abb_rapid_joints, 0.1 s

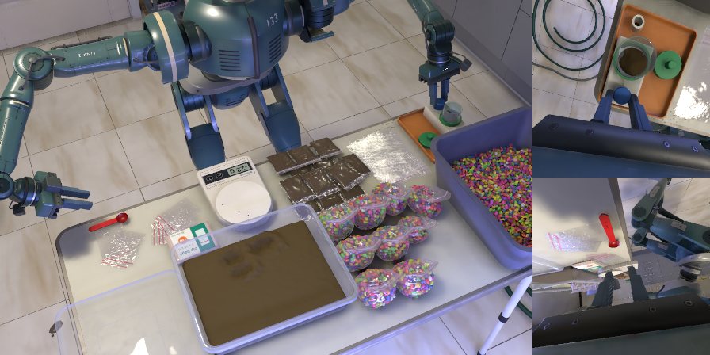R joints 7 100 -38 69 157 -96 54, 297 -522 107, 2 80 -59, -100 3 -1, 27. L joints 90 112 -97 119 -97 69 -167, 304 512 67, 27 3 -96, 10 -100 0, 28. Torso joints 209. Base. Camera 1314 -443 1233, -61 24 -76, 39 92 -2
T_ROB_R: MoveAbsJ [7.2,100.0,-37.9,69.4,157.4,-95.6,54.0], vmax, fine, tool0;
T_ROB_R: g_MoveTo 26.6;
T_ROB_L: MoveAbsJ [89.9,112.1,-97.2,119.0,-97.2,68.6,-166.6], vmax, fine, tool0;
T_ROB_L: g_MoveTo 28.1;
Set_torso [208.5];
Set_base [0.0,0.0,0.0];

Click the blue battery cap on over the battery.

T_ROB_R: MoveAbsJ [7.3,100.2,-37.7,69.6,157.4,-95.5,54.4], vmax, fine, tool0;
T_ROB_L: MoveAbsJ [89.0,111.1,-99.1,118.0,-97.8,66.9,-166.3], vmax, fine, tool0;
T_ROB_L: g_MoveTo 0.0;
Set_torso [207.7];
Set_base [0.1,0.1,0.0];
